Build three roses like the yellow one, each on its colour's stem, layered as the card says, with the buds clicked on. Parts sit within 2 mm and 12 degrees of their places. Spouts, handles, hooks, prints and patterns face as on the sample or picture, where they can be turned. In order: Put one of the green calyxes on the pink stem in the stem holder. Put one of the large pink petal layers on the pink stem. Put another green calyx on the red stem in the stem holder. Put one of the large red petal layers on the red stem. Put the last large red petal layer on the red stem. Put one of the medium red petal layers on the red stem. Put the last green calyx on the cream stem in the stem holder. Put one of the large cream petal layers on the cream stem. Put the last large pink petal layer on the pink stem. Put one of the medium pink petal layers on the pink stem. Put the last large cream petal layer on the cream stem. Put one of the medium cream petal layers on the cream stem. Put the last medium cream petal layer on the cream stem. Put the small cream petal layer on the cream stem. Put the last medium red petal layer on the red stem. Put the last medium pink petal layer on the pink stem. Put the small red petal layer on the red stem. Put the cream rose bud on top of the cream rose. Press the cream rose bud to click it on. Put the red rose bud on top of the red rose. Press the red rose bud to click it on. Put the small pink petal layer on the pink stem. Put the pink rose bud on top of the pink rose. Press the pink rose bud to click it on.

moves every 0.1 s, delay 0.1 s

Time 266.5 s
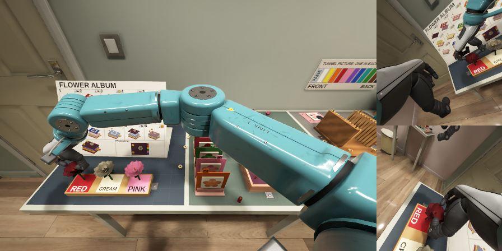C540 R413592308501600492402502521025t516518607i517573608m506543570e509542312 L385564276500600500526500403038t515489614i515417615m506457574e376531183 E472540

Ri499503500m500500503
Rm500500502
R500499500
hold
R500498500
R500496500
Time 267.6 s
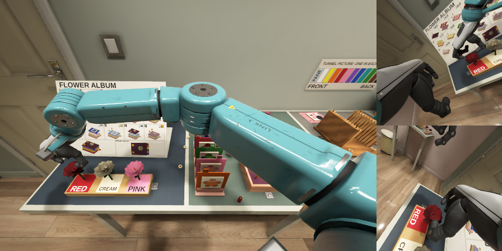C540 R413588308501600492402502521030t516515607i516578608m506543574e509540312 L385564276500600500526500403038t515489614i515417615m506457574e376531183 E472540

R512485500
R526485502500501500500
R541486503500502499500e538486523
R551487504500502498500e546485524
R555489504500502498500e548487521
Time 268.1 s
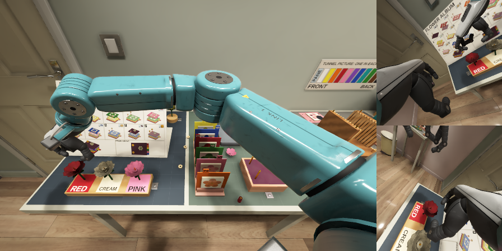C540 R423580309501600493403502523030t516515607i516578608m506543574e519535318 L385564276500600500526500403038t515489614i515417615m506457574e376531183 E472540

R555490504500502498500
R555491505500502498500
R555491506500502498500
R555492507500502498500
R555492508499502498500e552494502
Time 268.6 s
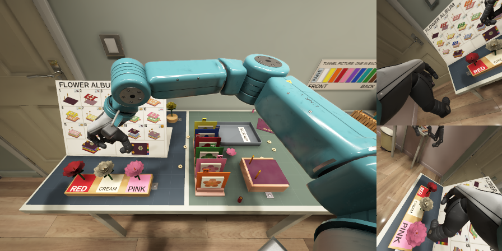C540 R452575311503600494404504527030t516515607i516578608m506543574e545530327 L385564276500600500526500403038t515489614i515417615m506457574e376531183 E472540

R555493508499502498500e554497499
R555493509500502498500e553499495
R555495510500502497500e553503492
R555495511500502497500e553502487
R555495511500502498500
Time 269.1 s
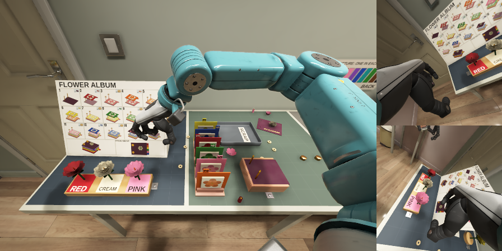C540 R481571315505600493405507531030t516515607i516578608m506543574e574530325 L385564276500600500526500403038t515489614i515417615m506457574e376531183 E472540

R555495512500502498500
R554497513500502498500
R553498514500502498500
R554499514500502498500
R554502514500502498500
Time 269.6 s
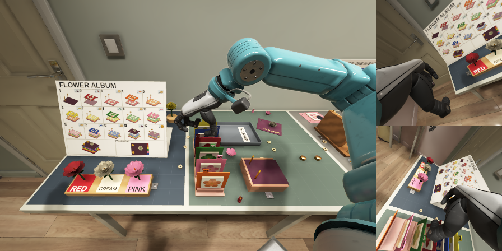C540 R510569322507600494406509534030t516515607i516578608m506543574e601534313 L385564276500600500526500403038t515489614i515417615m506457574e376531183 E472540

R553506515500502498500
R552510516499502498500
R551513516500502498500
R548520516500502498500
R542529515500502498500
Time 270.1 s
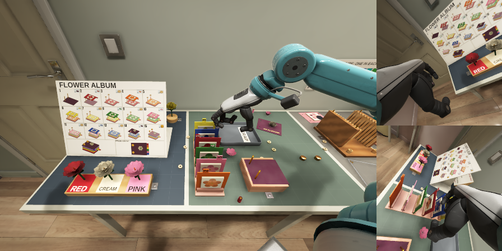C540 R538573330509599493408511538030t516515607i516578608m506543574e619539295 L385564276500600500526500403038t515489614i515417615m506457574e376531183 E472540

R536538513500502498500e514507477
R530544510e510508482
R524543509
R520538507500501499500
R515530505
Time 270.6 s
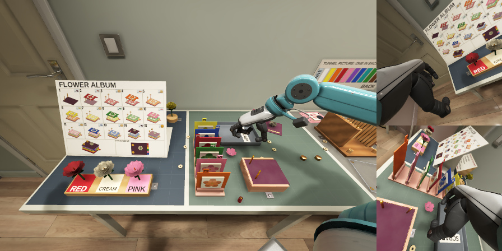C540 R557592336511599493409513540030t516515607i516578608m506543574e626542283 L385564276500600500526500403038t515489614i515417615m506457574e376531183 E472540

R510521504
R506512503
R503505502
hold
hold
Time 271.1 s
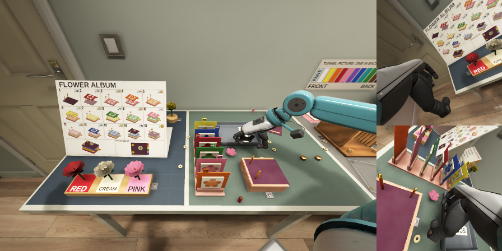C540 R562602338511599493410514541030t516515607i516578608m506543574e626542281 L385564276500600500526500403038t515489614i515417615m506457574e376531183 E472540

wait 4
Rt504502501i500503501m500500501
Rt527516504i500519506m499499515
Rt547537497i502540505m498528546
Rt550556482i506551496m497581545
Rt527565468i509543487m499603517
Rt497558467i508523488m500581489
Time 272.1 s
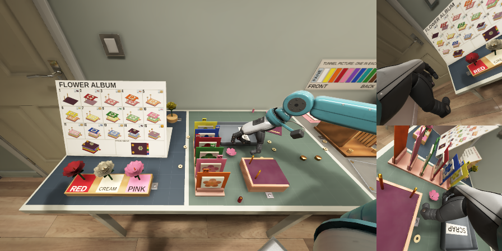C540 R562602338512599493410514541031t561545608i517615614m504566619e626542281 L385564276500600500526500403038t515489614i515417615m506457574e376531183 E472540

Rt487537478i506510492
Rt493514491i503502498m501509493
Rt496498506i502494506m500478513
Rt490489514i503486512m500421511
Rt480484517i502475518m501396473
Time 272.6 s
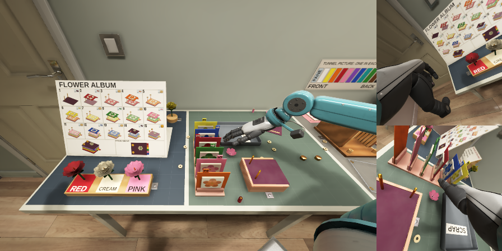C540 R562602338512599493410514541026t563600576i526638602m504643612e626542281 L385564276500600500526500403038t515489614i515417615m506457574e376531183 E472540

Rt475483513i502480513m501419445
Rt480487506m501466447
Rt489493502i500492503
Rt496497500i500495502
Rt499498501m500501494
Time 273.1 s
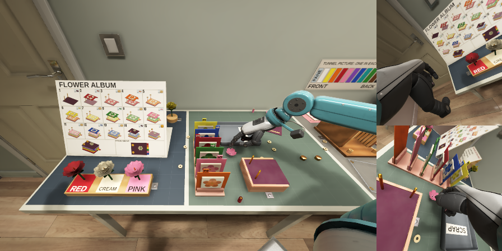C540 R562602338512599493410514541000t534580594i529613620m505539569e626542281 L385564276500600500526500403038t515489614i515417615m506457574e376531183 E472540

R499501498t500498500
R496502495
R496504493t500499500m500500499
R497508494501500499500
R499512496t499500500
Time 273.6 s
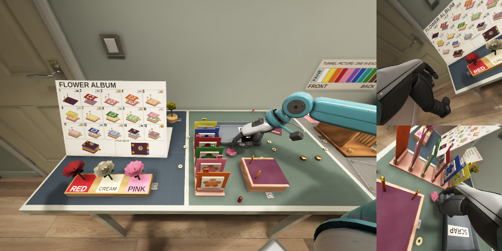C540 R561603336512599493410514541000t533578594i529610621m505540564e626542281 L385564276500600500526500403038t515489614i515417615m506457574e376531183 E472540

R501514498500500500500
R501512499
R501510499
R502506500
R504503501
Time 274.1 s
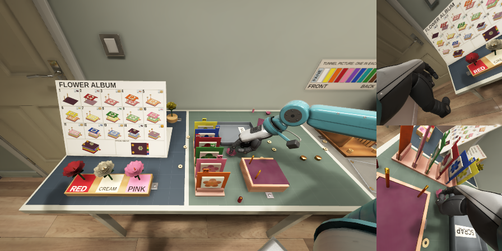C540 R561609335512599493410514541000t532578594i529610621m505540564e626542281 L385564276500600500526500403038t515489614i515417615m506457574e376531183 E472540

R508502501
R511501501
R512501501i499498501
R510501501
R506500500
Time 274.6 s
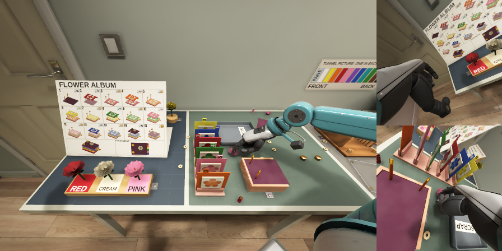C540 R565610336511599493410513541000t532578594i529611621m505540564e627542279 L385564276500600500526500403038t515489614i515417615m506457574e376531183 E472540

R503497500i499497501
R501493501
R499488501i500499500
R498487501i500501500
R498489501
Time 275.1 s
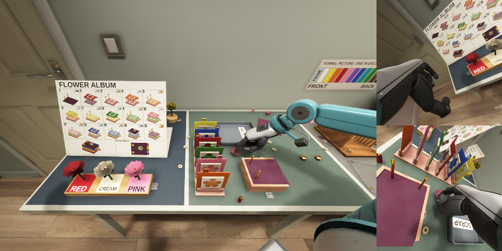C540 R566607336512599493410514541000t532578594i528608622m505540564e628542278 L385564276500600500526500403038t515489614i515417615m506457574e376531183 E472540

R498491501
R499492500e500503500
R499494500e500505500
R500497500e499502501
hold
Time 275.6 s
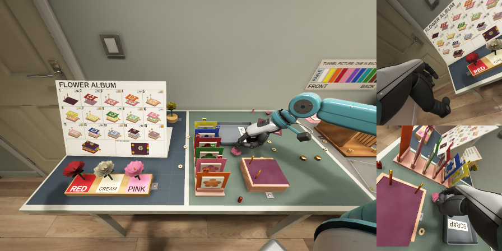C540 R566602336512599493410514541000t532578594i528610622m505540564e628543278 L385564276500600500526500403038t515489614i515417615m506457574e376531183 E472540

hold
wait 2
Rt500498503
Rt499485516i496499501m500500502
Rt494456531i491498502m501501505
Rt489429529i491496502m501502507
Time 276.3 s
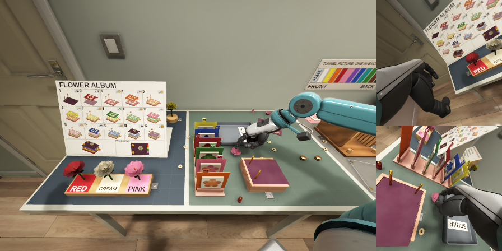C540 R566602336512599493410514541000t532571603i526610622m505540565e628543278 L385564276500600500526500403038t515489614i515417615m506457574e376531183 E472540

Rt487430516i492496501m501501506
Rt487447501i494497501m500503506
Rt492471495
hold
hold
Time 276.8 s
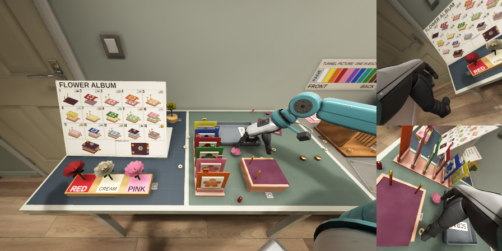C540 R566602336512599493410514541068t516491624i515606624m506543574e628543278 L385564276500600500526500403038t515489614i515417615m506457574e376531183 E472540

R498499501t499501500
R491497502501502501500t499508501i500495502
R481495504502504503500t499512501i500489501
R473497505503505504500t500513500i500489501
R470501505503506505500t500511495i500488497
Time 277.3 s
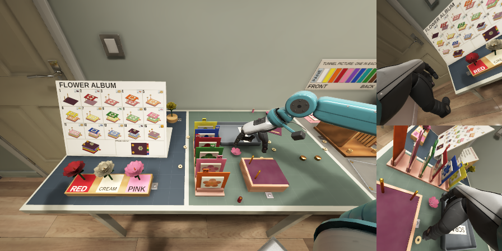C540 R560601338509599494411511544058t515497624i515597626m506544574e627543279 L385564276500600500526500403038t515489614i515417615m506457574e376531183 E472540

R476505504503505504500t500512488i500488489
R484508503502503502500t501512483i501486483
R493506502501501501500t501508488i501490486
Rt500505492i500497492
R500500500t499502499i499501501
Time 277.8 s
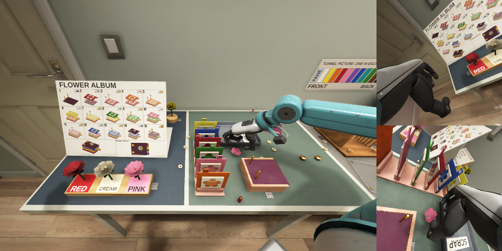C540 R551603339505600497413505550031t516515609i516578609m506544574e625542285 L385564276500600500526500403038t515489614i515417615m506457574e376531183 E472540

Rt500502499i500500501m500500498
Rt500500501i500499499m500499500
Rt500501500i501497498m500500498
Rm500500498
Rm500500497
Rt500500499i500501500m500500502
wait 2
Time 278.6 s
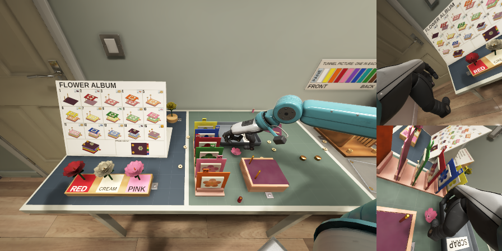C540 R551603339504600497413505550028t516517608i516577608m506543571e625542285 L385564276500600500526500403038t515489614i515417615m506457574e376531183 E472540

R501508500
R501516500
R500518501
R500516501
R500513500
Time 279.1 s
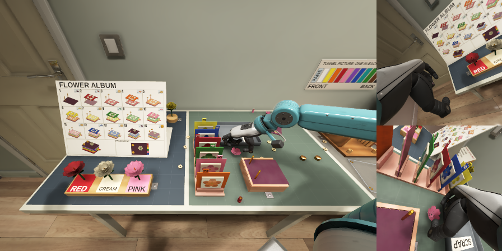C540 R551609340505600497414505550029t516517607i516578608m506544574e624543286 L385564276500600500526500403038t515489614i515417615m506457574e376531183 E472540

R500509499
R500505500
hold
R500500500
hold
